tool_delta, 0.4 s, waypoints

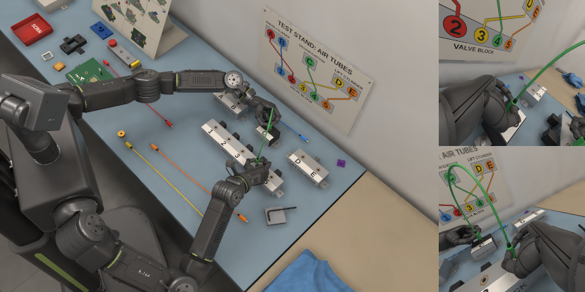R 111 1174 649, 2 50 87, 100 1 -3, 3, tips 17 28 90, 15 49 91, 6 38 53, -9 36 47, -18 35 43. L 161 1172 775, 18 41 -89, -97 -7 -22, 2, tips 14 -29 90, 16 -50 91, 5 -37 55, -9 -36 48, -18 -34 44. Base. Camera 1235, -1 86 51, 100 1 0

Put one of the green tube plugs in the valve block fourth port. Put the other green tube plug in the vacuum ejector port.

R497500501500477500497t499507497i501494497m500500500r500500500l500500500 L496499500500470499498t500497499i500503499m500500500r500500500l500500500 B500500500
